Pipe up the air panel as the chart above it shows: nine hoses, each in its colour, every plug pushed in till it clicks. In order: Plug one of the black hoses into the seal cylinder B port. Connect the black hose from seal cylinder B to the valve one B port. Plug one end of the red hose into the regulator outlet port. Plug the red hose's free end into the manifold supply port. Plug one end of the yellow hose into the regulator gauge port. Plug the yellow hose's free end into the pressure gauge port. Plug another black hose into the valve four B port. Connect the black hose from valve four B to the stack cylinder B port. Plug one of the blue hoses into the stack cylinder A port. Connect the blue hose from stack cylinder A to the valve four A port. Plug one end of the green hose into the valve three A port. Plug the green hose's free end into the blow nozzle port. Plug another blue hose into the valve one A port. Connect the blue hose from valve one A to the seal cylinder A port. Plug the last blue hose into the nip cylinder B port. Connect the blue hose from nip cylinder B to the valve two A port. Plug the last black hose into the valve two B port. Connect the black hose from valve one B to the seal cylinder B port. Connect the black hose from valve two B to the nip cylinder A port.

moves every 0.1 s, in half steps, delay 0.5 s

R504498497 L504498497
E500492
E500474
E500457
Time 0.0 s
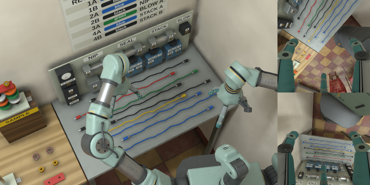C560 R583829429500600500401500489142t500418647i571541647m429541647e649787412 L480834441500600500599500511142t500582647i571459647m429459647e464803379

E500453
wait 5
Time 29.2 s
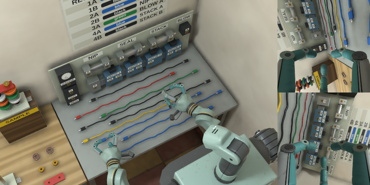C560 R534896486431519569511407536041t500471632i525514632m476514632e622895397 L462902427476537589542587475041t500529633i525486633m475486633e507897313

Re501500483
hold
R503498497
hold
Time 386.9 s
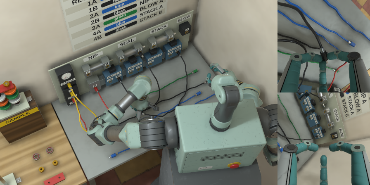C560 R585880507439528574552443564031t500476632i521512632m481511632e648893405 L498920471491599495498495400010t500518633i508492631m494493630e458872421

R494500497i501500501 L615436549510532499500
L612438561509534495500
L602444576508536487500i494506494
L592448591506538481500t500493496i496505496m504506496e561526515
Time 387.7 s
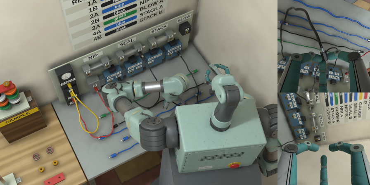C560 R582866502445500583553423535030t500477632i520511633m480512632e640895394 L534898481487595527470522407010t500518633i508492631m494493630e472853456

L568462623504540466500t500490494e567510516
L569464621504540466500
L562466610504536468500m507508493
L556470595503532472500
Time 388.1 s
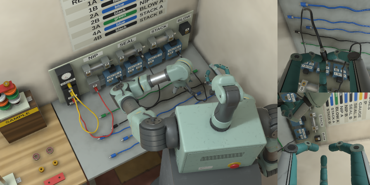C560 R582867502445500583553423535030t500477632i520511633m480512632e640895394 L547892495504595530456528415010t500518633i508492631m494493630e481858458

L542474573503524478500
L530480552502518484500
L517488528503510490500
hold
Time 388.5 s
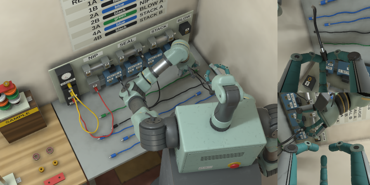C560 R582867502445500583553423535030t500477632i520511633m480512632e640895394 L560885517530592526443539428009t500518632i508492630m494493630e492860460

hold
hold
hold
hold
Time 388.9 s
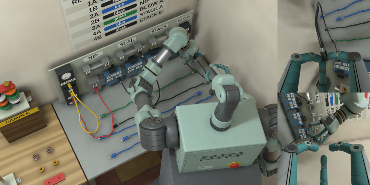C560 R582867502445500583553423535030t500477632i520511633m480512632e640895394 L568882529544587521439547436009t500517632i508492630m494493630e500856465

hold
R498498498 L494496497
hold
hold
hold
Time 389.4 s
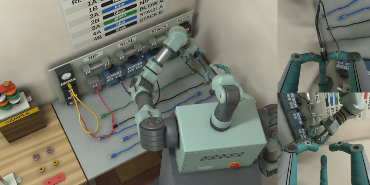C560 R582867502445500583553423535030t500477632i520511633m480512632e640895394 L568881530546586522439548437009t500517632i508492630m494493630e501856466

hold
hold
hold
B499501503
B495504516
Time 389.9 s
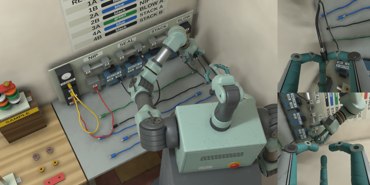C560 R581867502445500583553423535030t500477632i520511633m480512632e640895394 L568881530546586522439548437009t500517632i508492630m494493630e501856465

B488508534
L495496493 B482512551
B479514558
B481514555
B485511542
Li493508493m506509494 B492506523
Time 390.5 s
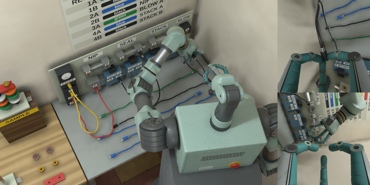C560 R578867502443500582552423537030t500477632i520511633m480512632e639895394 L564882530545586523441548435009t500517632i508492630m494493630e499855464

hold
hold
hold
hold
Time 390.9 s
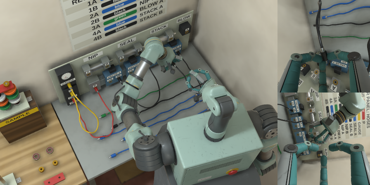C560 R555866492431500573546423544030t500477632i520511633m480512632e633895396 L537881518541586530451549428009t500517632i508492630m494493630e484856445

hold
hold
hold
hold
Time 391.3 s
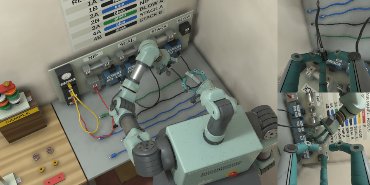C560 R553867492429500571545423545030t500477632i520511633m480512632e632895398 L534882517540586530453548426009t500518632i508492630m494493630e481855440

hold
hold
hold
hold
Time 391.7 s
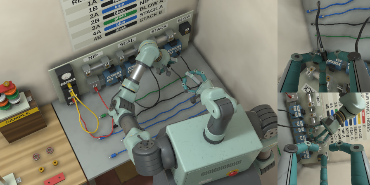C560 R553866491429500571545423545030t500477632i520511633m480512632e632895397 L534881516540586531453548426009t500518632i508492630m494493630e481856440

hold
hold
hold
hold
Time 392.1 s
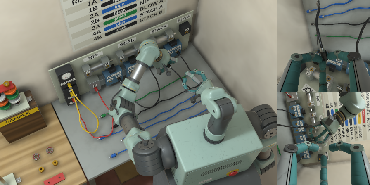C560 R553867492429500571545423545030t500477632i520511633m480512632e632895397 L534882517540586531453548426009t500518632i508492630m494493630e481856440

hold
hold
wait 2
Re507498511
Re523494520
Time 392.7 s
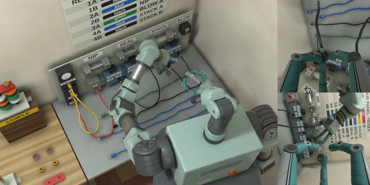C560 R553867491429500571545423545030t500477632i520511633m480512632e632895397 L534881517540586531453548426009t500518632i508492630m494493630e481856440

Re540490532
Re548486539 Lm506510493
Re550484541
Re544484540
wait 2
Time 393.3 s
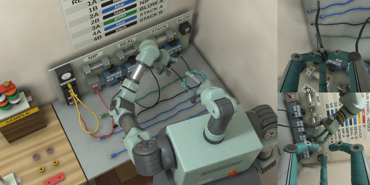C560 R553867491429500571545423545030t500477632i520511633m480512632e633895398 L534881517540586531453548426009t500518632i508492630m494493630e481856440

hold
hold
R492506504501502498500
R484520512503506497500
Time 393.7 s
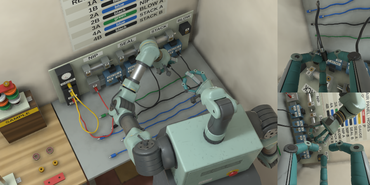C560 R553867491430500571545423545030t500477632i520511633m480512632e641893403 L534881517540586531453548426009t500518632i508492630m494493630e481856440

R471540524504510495500
R459554537504514493500
R449558548505514491500
R444554557504512493500
R445540560504508495500
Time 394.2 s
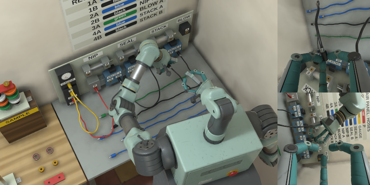C560 R553867491430500571545423545030t500477632i520511633m480512632e642892405 L534881517540586531453548426009t500518632i508492630m494493630e481856440

R449526559
R458512552 Li494509493
R465502543
R476498530
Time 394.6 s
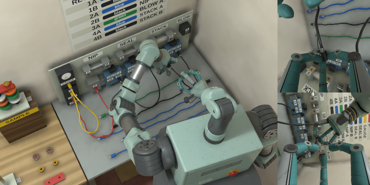C560 R548874497434501575545420540030t500477632i520511633m480512632e632895403 L534881517540586531453548426009t500518632i508492630m494494630e481856440

R484496518
R492498506
hold
hold
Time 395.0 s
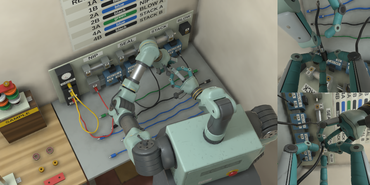C560 R539880507437501578545419537030t500477632i520511633m480512632e621897409 L534881517540586531453548426009t500518632i508492630m494494630e481856440

Rt500504500i496498500m503498500
Rt500505500m504497500
Ri495498500
Rt500504500i495498500m504497500
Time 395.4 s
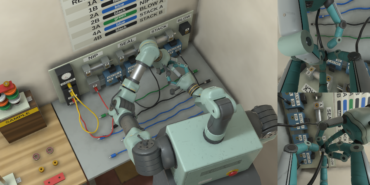C560 R536880511437501578545419538030t500477632i520511633m480512632e617897413 L534881517540586531453548426009t500518632i508492630m494494630e481856440

Rt500503500i496497500m504498500
Rt500503500i496497500m504498500
Rt500504500i496497500m504498500
Rt500504500i495498500m504498500
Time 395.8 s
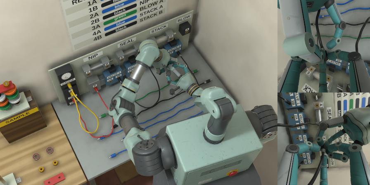C560 R536880511437501578545419538025t500480632i518510633m482510633e617897413 L534881517540586531453548426009t500518632i508492630m494494630e481856440

Rt500504500i495498500m504498500
Rt500504500i495497500m504498500
Rt500502498i496498497m504498497
Rt500503497i496497496m505497495
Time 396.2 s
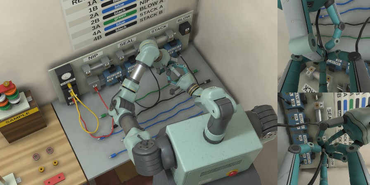C560 R536880511437501578545419538014t500485632i512507633m487507633e617897413 L534881517540586531453548426009t500518632i508492630m494494630e481856440

Rt500505497i493496495m508496495
Rt500506497i492496495m508495495
Ri492495495m509495495
Rt500507496i491495493m509495493
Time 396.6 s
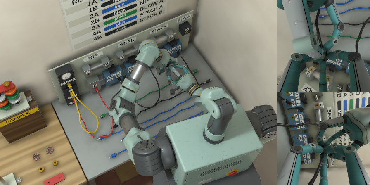C560 R536880511437501578545419538006t500488633i508505633m490506634e617897413 L534881517540586531453548426009t500518632i508492630m494494630e481856440

Ri490494493m510494493
Rt500508495i490494492m511494492
hold
Rt500509494i488493491m512493491
hold
Rt500510493i487492489m513492489
hold
Rt500511493i486492488m515491488
Lt500493496i495506495m505506496
Rt500512492i485491487m516491487 Lt500498499i499502499m501502499
Rt500512491i484491486m517490486 Lt500501500i501500500m499500500
Lt500502500i502499500m498499500
Lt500503500i503498500m497499500
Lt500504500i505497500m495498500
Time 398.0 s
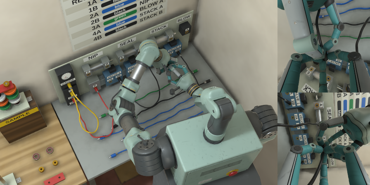C560 R536880511437501578545419538005t500489633i508505633m490506633e617897413 L534881517540586531453548426009t500518632i508492630m494494630e481856440

Lt500512499i514494501m482492501
Lt500509500m484493502
Lt500504500i511497502
Lm495498501
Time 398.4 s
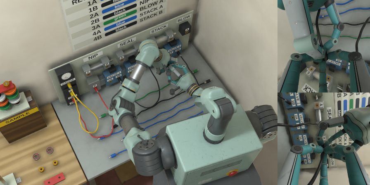C560 R536880511437501578545419538005t500489633i508505633m490506633e617897413 L534881517540586531453548426012t500520633i509492631m493493630e481856440

hold
hold
L499496497
hold
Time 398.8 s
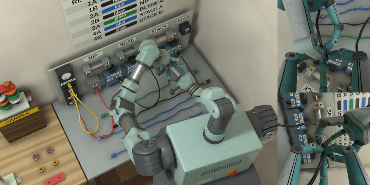C560 R536880511437501578545419538005t500489633i508505633m490506634e617897413 L534881517540586531453548426034t500529632i519487631m480487631e481856440

hold
L499494496
L499492496
L496486492
L490476491
L482462484
R502498501 L474450477503498499500
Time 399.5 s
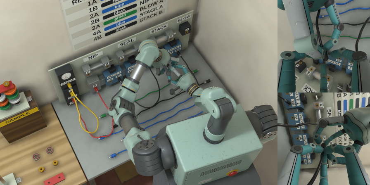C560 R536880511437501578545419538005t500489633i508505633m490506634e617897413 L534881517540586531453548426041t500529633i524486633m476485632e481856440

R506500513500502500500 L464446467505492497500
R516504528501506498500 L460450460511486493500
R531508554503512499500 L457466452518480491500
R544514577503518499500 L457484446523474487500
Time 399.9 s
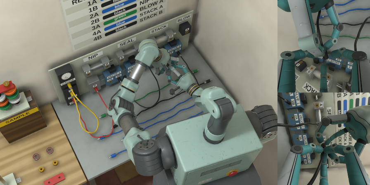C560 R536880511437501578545419538005t500489633i508505633m490506634e617897413 L533879516540586531453548426041t500529633i524486633m476485632e480855440

R554516600502522501500 L455500443528468484500e460578409
R555520610502524501500 L456508442531464483500e473590396
R544516611502522501500 L458512442531462483500e486594388
R527514604501518498500 L458512442533462483500
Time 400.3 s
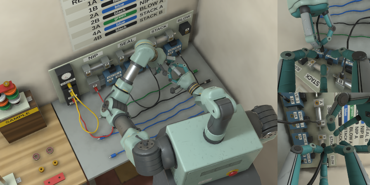C560 R537881514438501579545419537005t500489633i508505633m490506634e617897414 L528871511540584536457552426041t500529633i524486633m476485632e473853438

R505506588 L458512442533462483500
R489502572500506500500 L458512442533462481500
R483500551 L458512442533462481500
R484498535 L458512442533462481500
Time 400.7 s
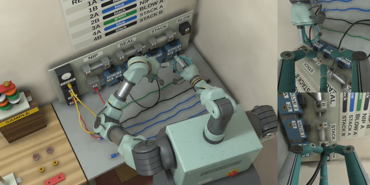C560 R545884530448500585549418530005t500489633i508505633m490506634e615896420 L520871503539574555475566429041t500529633i524486633m476485632e465864424

R490498518 L458512442533462483500
L460514443533462483500
L460514443533462483500
L461514445531462483500
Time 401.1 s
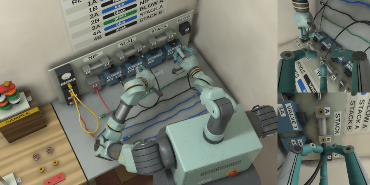C560 R547886544453500588550418527005t500489633i508505633m490506634e609893430 L513873495532559574496579439041t500529633i524486633m476485632e465878405

L462512450530466485500
L466510455525470487500
L474508464520476490500
L483504474515482492500
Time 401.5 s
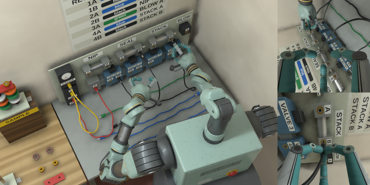C560 R545886548453500588551418527005t500489633i508505633m490506634e606891434 L506875487520541589516588455041t500529633i524486633m476485632e471889383

L490502484
L496500492504494499500
hold
hold
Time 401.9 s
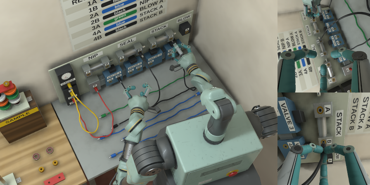C560 R545886548453500588551418527005t500489633i508505633m490506634e606891434 L499877479506526596530592474041t500529633i524486633m476485632e482894363

hold
hold
hold
R503496497 L504496499
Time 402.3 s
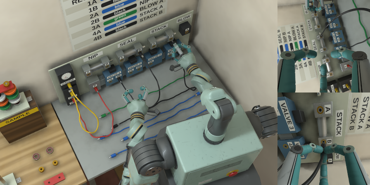C560 R545886548453500588551418527005t500489633i508505633m490506634e606891434 L497877477500521598534592480041t500529633i524486633m476485632e488895356

hold
hold
hold
hold
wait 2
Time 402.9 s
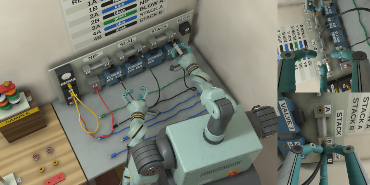C560 R545886548453500588551418527005t500489633i508505633m490506634e606891434 L498877477500521598534592480041t500529633i524486633m476485632e489895356

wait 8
R499496502
R498496506499500497500
R495496509
R493496508497500497500
R493496508
R496496507
R498498508
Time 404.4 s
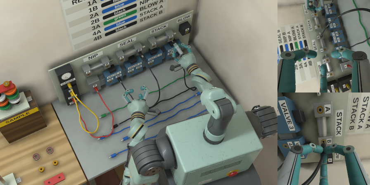C560 R545886548453500588551418527005t500489633i508505633m490506634e606891434 L498877477500521598534592480041t500529633i524486633m476485632e489895357

R498498506
hold
Rt500513491i484490486m517490485
Rt500514490i483489484m518490484
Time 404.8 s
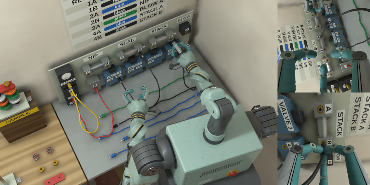C560 R544886550453502588550418528005t500489633i508505633m490506634e605891436 L498877477500521598534592480041t500529633i524486633m476485632e489895357

hold
Rt500515488i481488482m520488481
Rt500517487i479488480m522487479
Ri479487479
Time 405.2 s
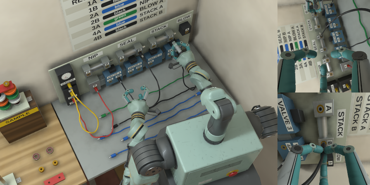C560 R544886551453502588550418528005t500489633i508505633m490506633e605890437 L498877477500521598534592480041t500529633i524486633m476485632e489895357

hold
R497496503
R495496509
R491494514
R489494520
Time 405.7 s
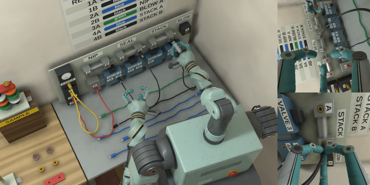C560 R543886551453502588550418528005t500489633i508505633m490506633e605890437 L498877477500521598534592480041t500529633i524486633m476485632e489895357

R486494523t500516487i480488481m521488480
R485492527
R484492530t500517487i479487480m522487479
R483492532
R486492525
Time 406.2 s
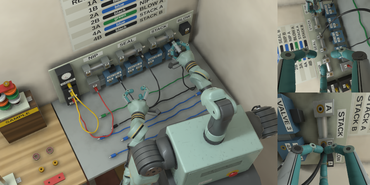C560 R543886551453502588550418528005t500489633i508505633m490505633e604890438 L498877477500521598534592480041t500529633i524486633m476485632e489895357

hold
hold
hold
hold
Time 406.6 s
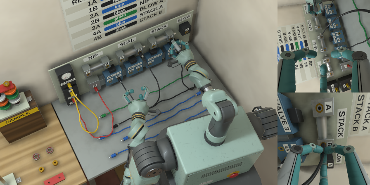C560 R542886553453502588549418528006t500488633i508505632m490505633e603888440 L498877476500521598534592481041t500529633i524486633m476485632e489896357

R495496509
R503498497
R504500495
R502500494m522488480
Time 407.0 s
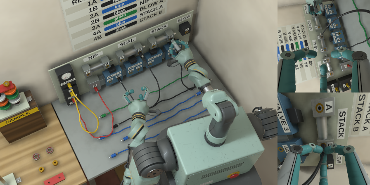C560 R542886554453502588549418528006t500488632i508505632m490505632e602888441 L498877476500521598534592481041t500529633i524486633m476485632e489896357

R502498494t500510492i487491487m514492487
Rt500495498i504501496m498501496
Rt500484500i516508499m487508499
Rt500481501i519510500m484510500
Rm485509502
